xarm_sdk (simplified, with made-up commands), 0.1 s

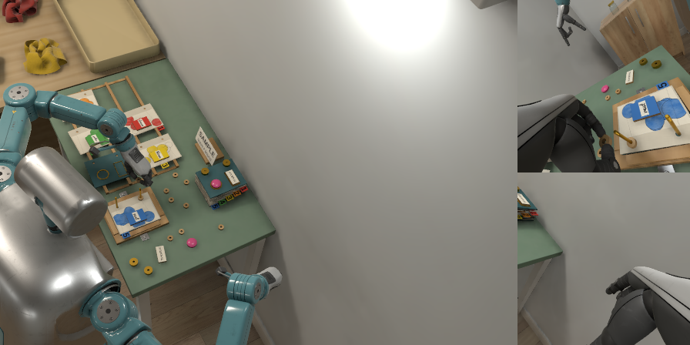R 468 -413 175, 0 0 -100, 100 -9 0, 72, tips 15 -12 123, 16 106 124, 6 44 74. L 466 127 90, 0 0 -100, -19 98 0, 5, tips 18 -32 106, 18 -60 108, 6 -43 69. Base. Camera -115 -720 1665, 47 33 -82, 70 -70 12
right.set_servo_cartesian([467.7, -413.1, 174.7, 179.8, -0.2, 85.1])
right.set_gripper_position(636)
right.move_thumb(15.1, -12.3, 123.0)
right.move_index(15.5, 105.5, 123.8)
right.move_middle(6.1, 43.6, 74.3)
left.set_servo_cartesian([466.4, 126.9, 89.7, 179.9, 0.1, -168.8])
left.set_gripper_position(45)
left.move_thumb(17.6, -31.6, 106.1)
left.move_index(18.1, -60.2, 107.6)
left.move_middle(6.3, -43.3, 68.9)
base.move(0.0, 0.0, 0.0)

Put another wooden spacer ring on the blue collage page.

right.set_servo_cartesian([467.5, -413.0, 175.0, 179.8, -0.2, 85.1])
right.set_gripper_position(633)
right.move_thumb(15.0, -12.0, 123.1)
right.move_index(15.7, 105.6, 124.2)
right.move_middle(6.2, 43.6, 74.1)
left.set_servo_cartesian([425.7, 127.7, 103.7, 179.9, 0.1, -188.3])
left.set_gripper_position(38)
left.move_thumb(17.4, -31.3, 105.3)
left.move_index(18.1, -59.1, 107.0)
left.move_middle(6.2, -43.3, 69.6)
